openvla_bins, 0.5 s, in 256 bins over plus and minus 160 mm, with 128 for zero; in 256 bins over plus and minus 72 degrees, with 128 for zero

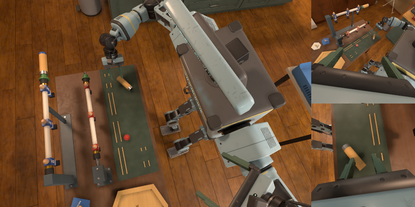R -224 -154 1114, 8 79 61, -95 25 -20, 47. L 152 186 501, -61 -25 75, 62 -74 26, 110. Base. Camera 1075, 9 -36 -93

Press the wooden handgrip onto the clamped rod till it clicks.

155 132 138 146 98 91 108 128 128 128 128 128 128 255 128 128 128
